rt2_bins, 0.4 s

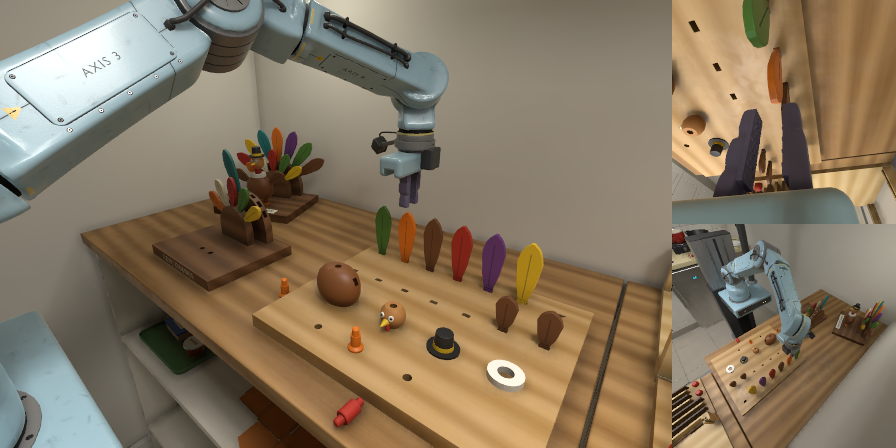R 713 -77 153, 0 -1 -100, 100 0 0, 19. Base. Camera 143 -400 363, 69 62 -38, 66 -75 -1

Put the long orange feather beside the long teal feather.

0 128 128 125 128 128 128 188 128 128 128
